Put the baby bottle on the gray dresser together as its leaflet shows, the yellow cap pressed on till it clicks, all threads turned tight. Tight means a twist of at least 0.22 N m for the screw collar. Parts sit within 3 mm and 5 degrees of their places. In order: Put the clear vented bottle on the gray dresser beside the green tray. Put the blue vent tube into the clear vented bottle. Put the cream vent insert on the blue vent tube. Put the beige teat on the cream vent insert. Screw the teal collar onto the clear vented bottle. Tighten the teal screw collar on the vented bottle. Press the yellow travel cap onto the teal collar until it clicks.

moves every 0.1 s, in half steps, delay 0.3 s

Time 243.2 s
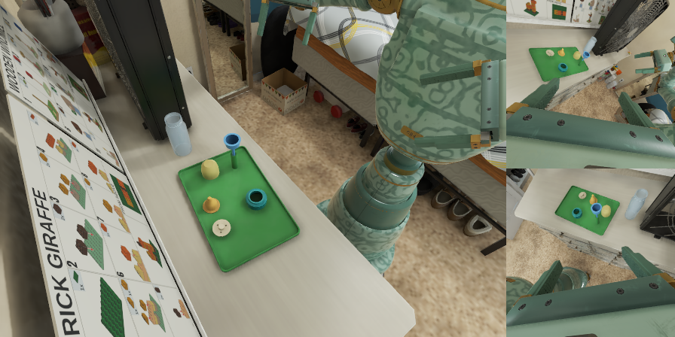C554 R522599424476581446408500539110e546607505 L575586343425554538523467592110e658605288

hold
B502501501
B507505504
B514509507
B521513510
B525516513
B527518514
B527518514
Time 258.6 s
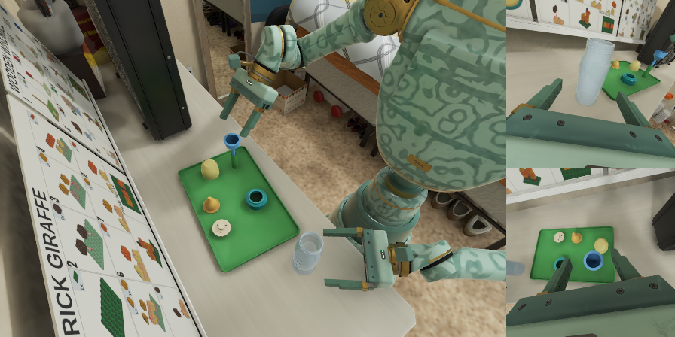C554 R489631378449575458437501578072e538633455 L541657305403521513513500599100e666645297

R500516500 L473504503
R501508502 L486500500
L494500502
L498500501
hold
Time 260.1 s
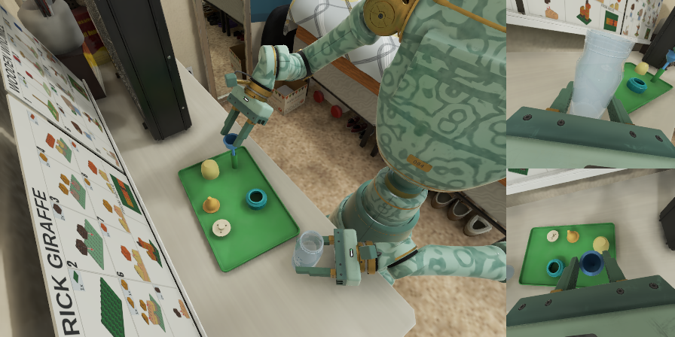C554 R487640376449575459438500578044e543638453 L528661307403521512512500599056e653644300

R502420499500490500500e447452505
R502400499500486500500e434434508 L500504500
R502390496500484500500e428416513
R507394489500482500500e431406510
R516396473499482498500e434400501
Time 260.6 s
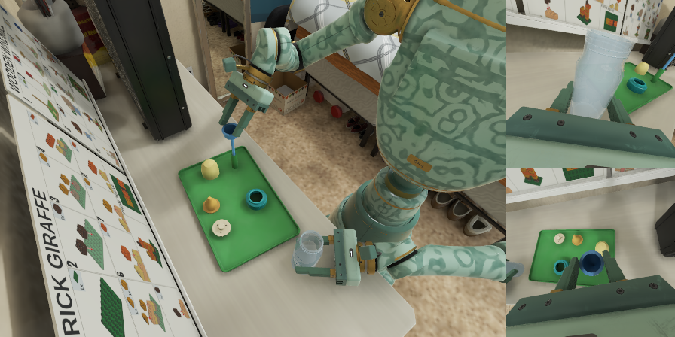C554 R487628376451575456434500575044e537632453 L528661307403520512512500599056e653644300

R530412450499480498500e441410481
R543436430500480500500e447434453
R553460415500480500500e455466429
R558480404497480499500e467492410
R560492401497478499500e477508399
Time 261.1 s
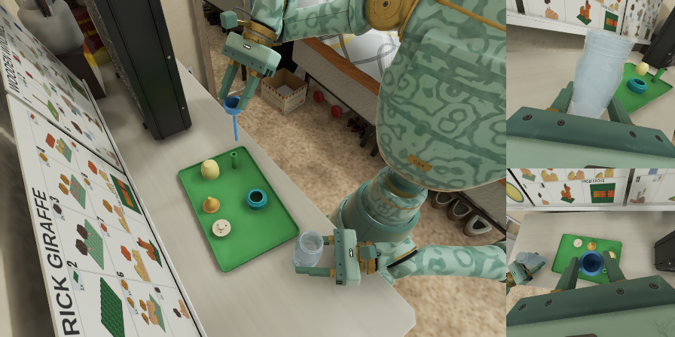C554 R492602369458575449423501564044e519608454 L528661307403520512512500599056e653643300

R562498399497478499500e485512394
R562498399500478500500e491514392
R561498402500478500500
R563498401498480501500
R564498403497480499500
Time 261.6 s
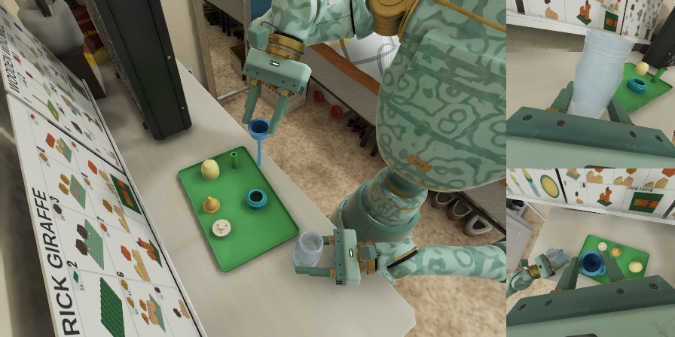C554 R506599345468575443413501550044e511605431 L528661307403520512512500599056e653644300

R562498404497480499500e523510398
R561500402500482500500e530510398
R561504405500484500500e535510405
R558514409498484501500e541516415
R547518425497488499500e537520439
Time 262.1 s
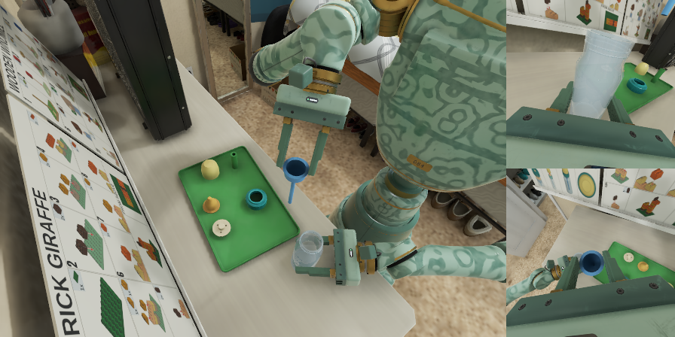C554 R521599319479576438406502534044e512606404 L528661307403520512512500599056e653644300

R531516452497492499500e529516463
R517512475e517514482
R509510487e511510491
Re507506496
R502502496500498500500
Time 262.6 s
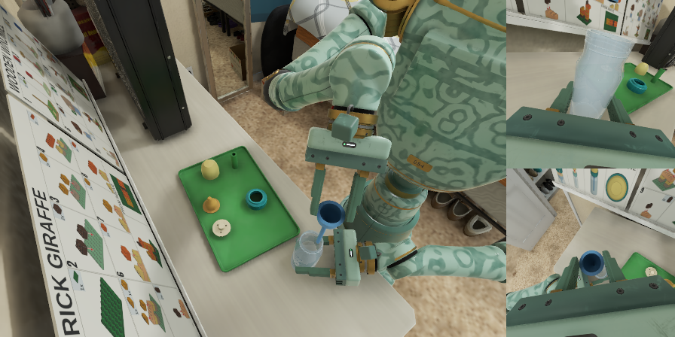C554 R532603301486576436403502524044e521609385 L528661307403520512512500599056e653644300

hold
hold
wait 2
R495506510498500501500
R488518522
R484542524498502501500
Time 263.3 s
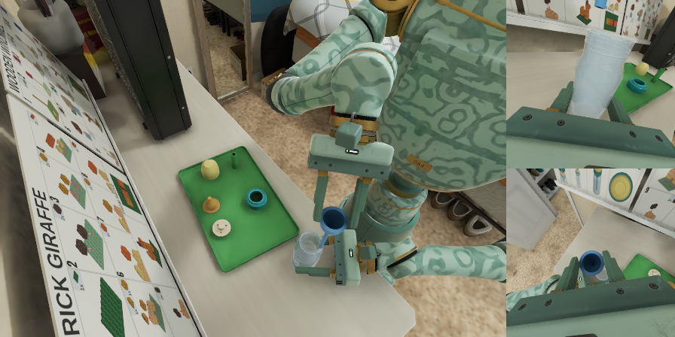C554 R533604299487576436403502523044e523610384 L528661307403520512512500599056e653643300

R488566519
R495586510e523568540
R498592504e531568537
R500584500e529556531
R500568500
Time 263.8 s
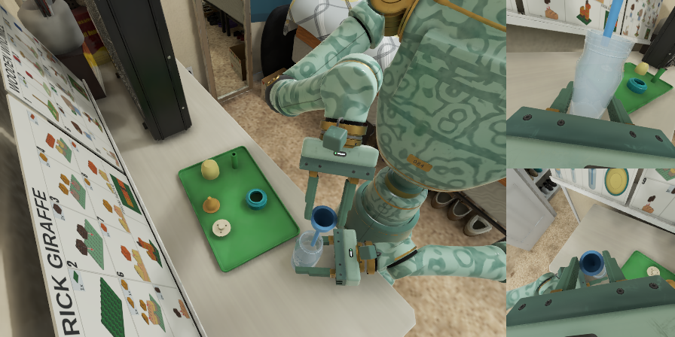C554 R531612304485575435403502524044e523617391 L528661307403520512512500599056e653643300

R500554500
R500542500
R500528500
R500520500
R500510500
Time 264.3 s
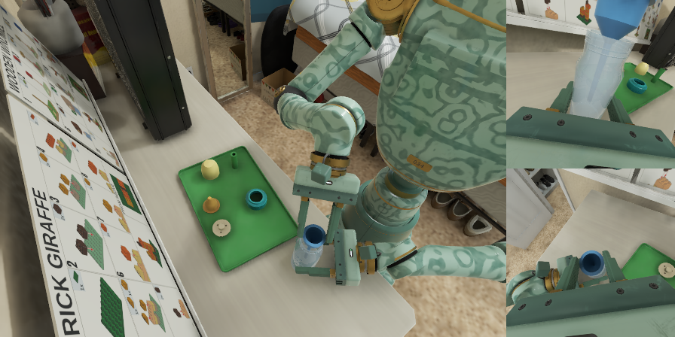C554 R530632304485575435403501524044e529630399 L528661307403520512512500599056e653644300

hold
hold
hold
R500500500500500500518
hold
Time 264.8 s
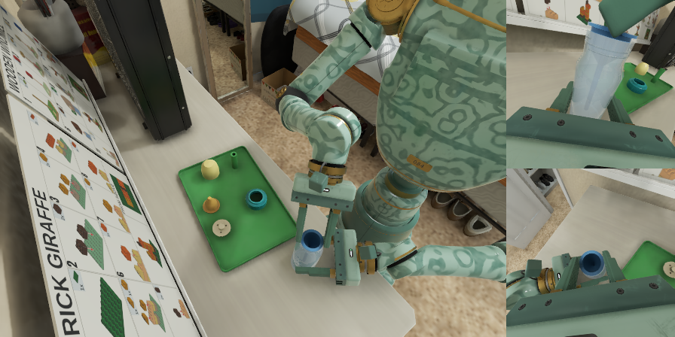C554 R530637304485575435403501524044e530632401 L528661307403520512512500599056e653644300

hold
hold
R500492504498502501500
R501480513498506501500
R488472526498514501500
R467470542497524502500e494500520
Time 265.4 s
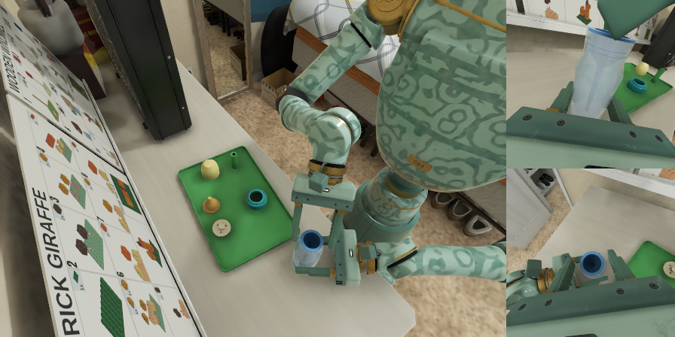C554 R530637304485575435403501524062e530632401 L528661307403520512512500599056e653644300

R447486547495532503500
R434512542495536503500
R428530531495536503500
R429536526495536503500
R432536527496536505500
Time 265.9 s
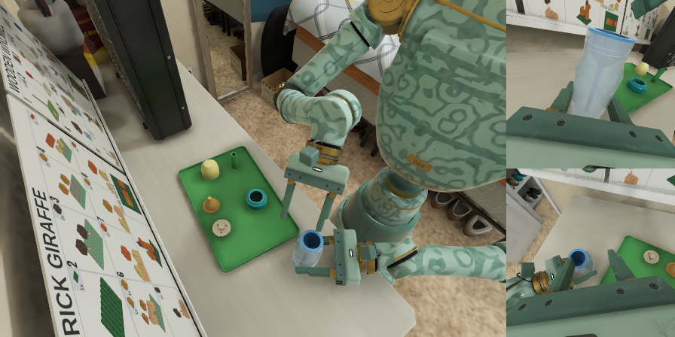C554 R523632313471572437409500542062e529632405 L528661307403520512512500599056e653643300

R433536528496536505500e514518522
R433536528494536506500
R430538528493536504500
R428538529495536503500
R426542532495536503500
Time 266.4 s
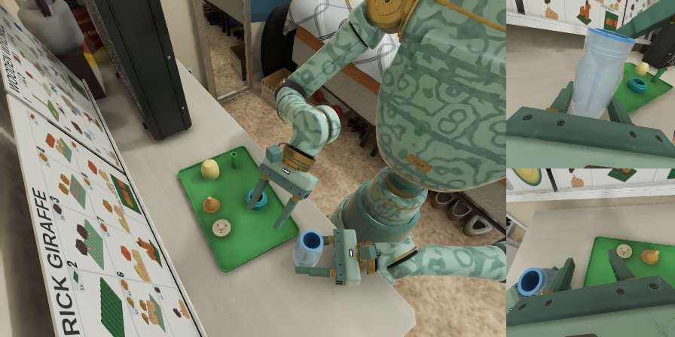C554 R504642321450568447427499568062e530635413 L528661307403520512512500599056e653644300

R441536530496528505500
R460526523498518504500
R477514512499510503500
R487506506
R495504503500502500500
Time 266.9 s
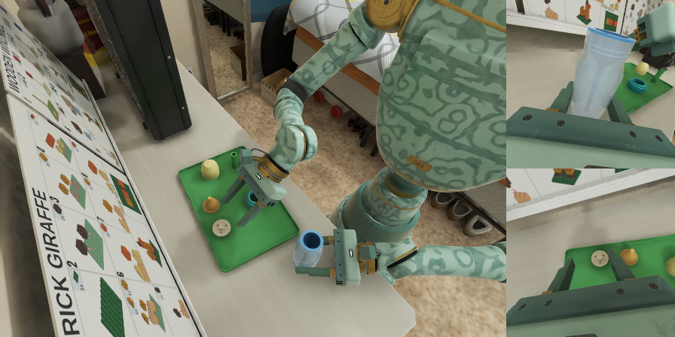C554 R487651329434564461449501586062e532637418 L528661307403520512512500599056e653644300

R497502502
hold
hold
hold
hold
R493512497500500500482
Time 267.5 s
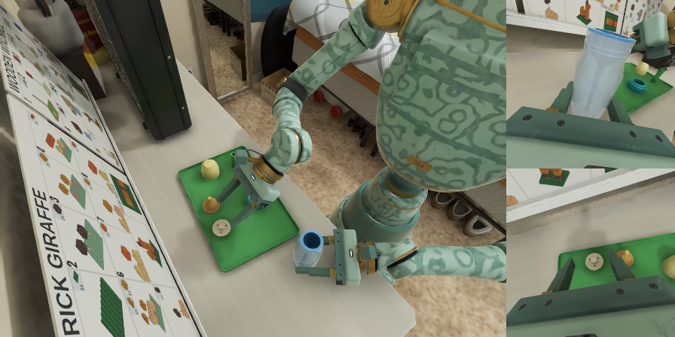C554 R485653330432564463452501588062e532637419 L528661307403520512512500599056e653644300

R486526492
R478544488
R476558484
R484552489
R494536494
R500518500
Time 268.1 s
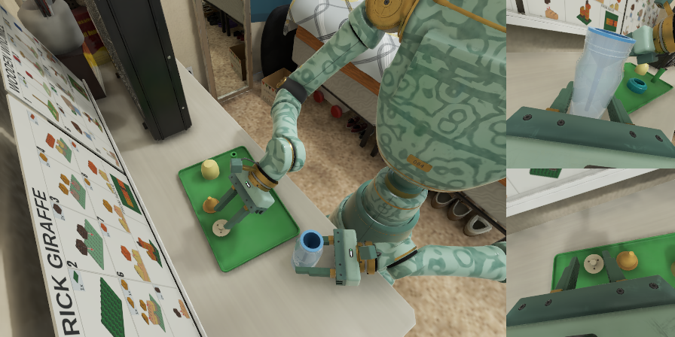C554 R481660329432564463453500588044e532637418 L528661307403520512512500599056e653644300

R500510500
hold
hold
hold
R500498500500500500467
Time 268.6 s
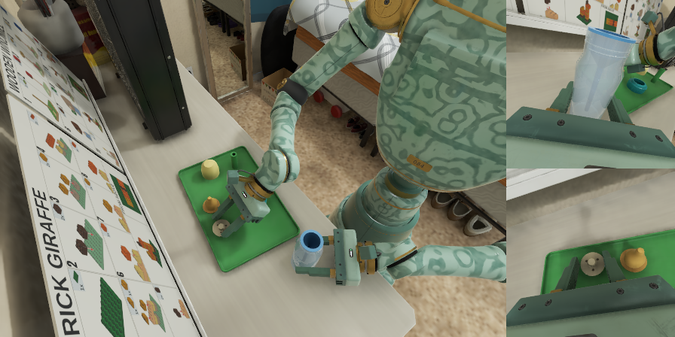C554 R479667328432564463453501588044e532637417 L528661307403520512512500599056e653644300

hold
hold
hold
R500492500500498500500
R500478500500494500495
R504452500500486500500
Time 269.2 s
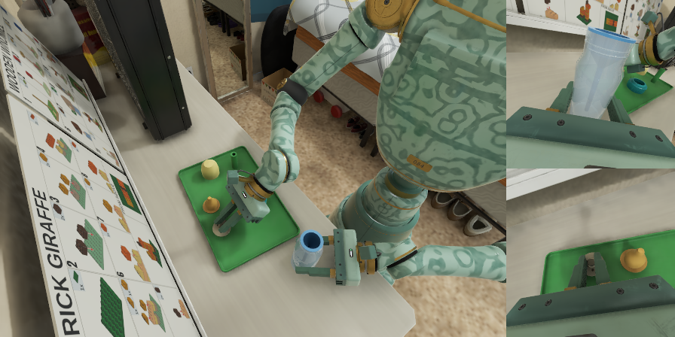C554 R479667328432564463453501588015e532637417 L528661307403520512512500599056e653644300

R512426497502478499500e478478518
R529414494501470497500e475476520
R550418490499464498500
R567430486500462500500
R574442486500464500500
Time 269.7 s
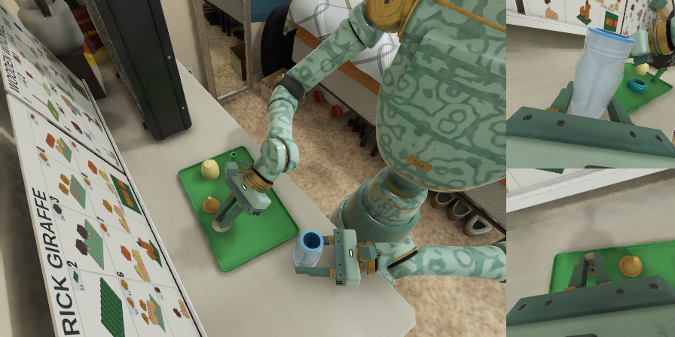C554 R480660328435564459447500585015e529635420 L528661307403520512512500599056e653644300

R578448484500462500500
R580450485500462500500
R582452484501462497500
R585452482501462497500
R589458480500462500500e493490481
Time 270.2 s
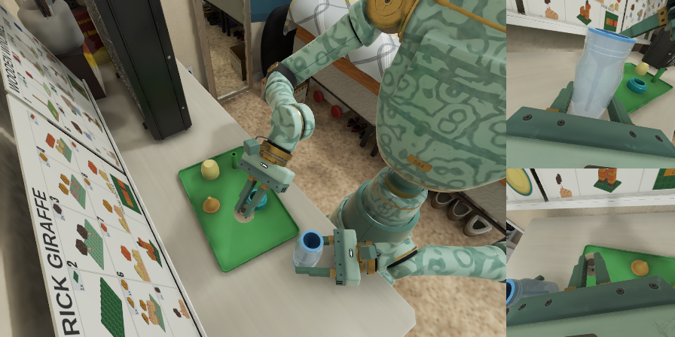C554 R497640324453564439421500562015e524629424 L528661307403520512512500599056e653644300

R594468474500464500500e501500471
R584484473499470498500
R555494479499482498500
R530500488500490500500
R516500495
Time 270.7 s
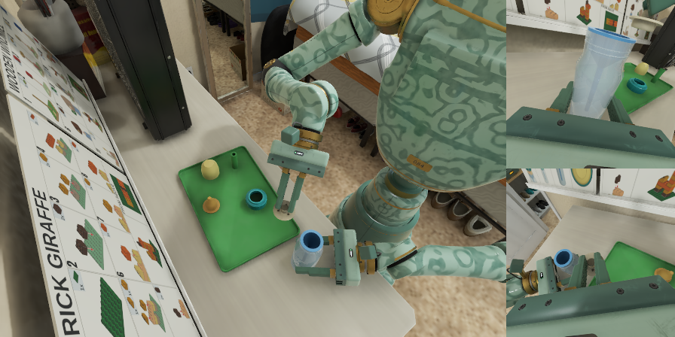C554 R519629318475564427406501533015e521626421 L528661307403520512512500599056e653644300

R508500497500496500500
R503500498
R502500499
hold
hold
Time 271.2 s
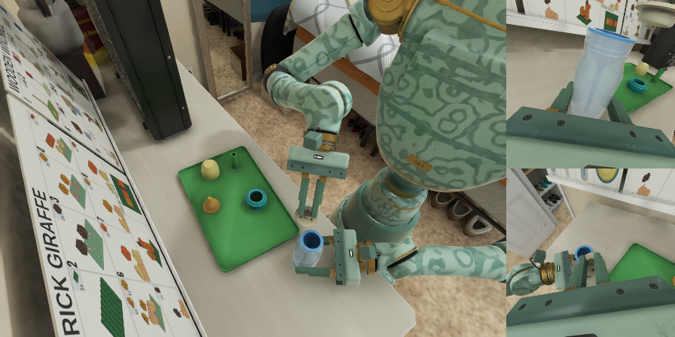C554 R528629315483564425403501523015e522626417 L528661307403520512512500599056e653643300

hold
R505500485
R508502467
R511506453
R511512450
R508518467
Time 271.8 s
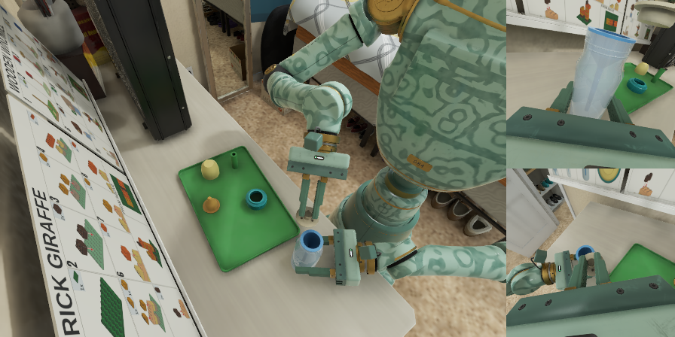C554 R528629314483564425403501523015e522627416 L528661307403520512512500599056e653643300

R501526487
R500524500e510516505
R499518503e509514504
R500510500e506506501
hold
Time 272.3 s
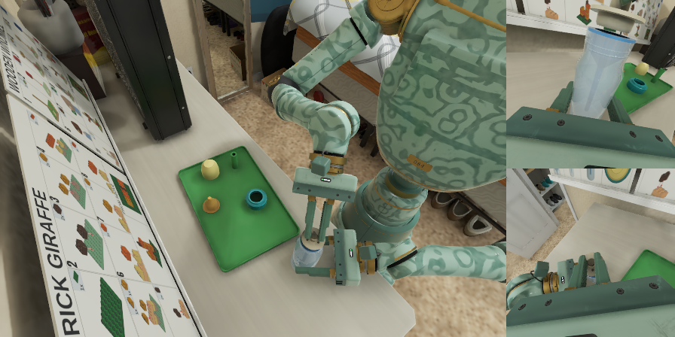C554 R530633304483564425403501523015e525629408 L528661307403520512512500599056e653643300

R500502500502500499500
hold
hold
R500502500500500500540
R500502500500500500540
